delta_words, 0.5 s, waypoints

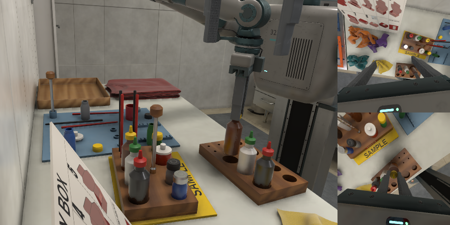R 203 257 746, 0 100 1, 44 -1 90, 26. L 120 41 475, 0 100 0, -63 0 78, 128. Base. Camera 429, 2 34 94, 100 -7 0

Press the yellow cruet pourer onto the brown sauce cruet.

R right 1 down 3 tipaway 0 close 26 L right 0 tipaway 0 B500500500
